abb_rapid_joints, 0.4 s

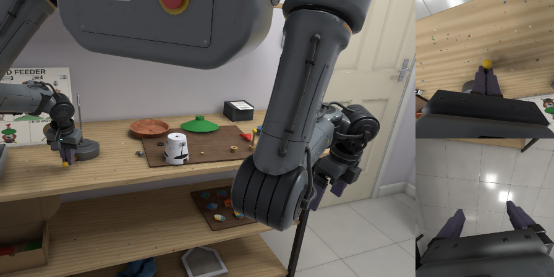R joints -27 -5 8 127 54 -99 57, 247 -310 135, 9 13 -99, 88 -48 2, 94. L joints -39 19 29 105 -43 -52 49, 213 494 38, 20 16 -97, -35 93 8, 7. Torso joints 589. Base. Camera -509 -285 576, 85 34 -40, 39 -92 7
T_ROB_R: MoveAbsJ [-27.4,-4.8,7.5,127.4,53.5,-99.1,57.0], vmax, fine, tool0;
T_ROB_R: g_MoveTo 94.0;
T_ROB_L: MoveAbsJ [-38.6,18.8,29.0,105.0,-42.7,-52.4,49.3], vmax, fine, tool0;
T_ROB_L: g_MoveTo 6.8;
Set_torso [589.1];
Set_base [0.0,0.0,0.0];

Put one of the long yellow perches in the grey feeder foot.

T_ROB_R: MoveAbsJ [-27.2,-4.8,7.4,127.3,53.5,-99.0,57.1], vmax, fine, tool0;
T_ROB_L: MoveAbsJ [-38.6,18.9,29.2,105.6,-42.4,-52.2,49.2], vmax, fine, tool0;
T_ROB_L: g_MoveTo 0.0;
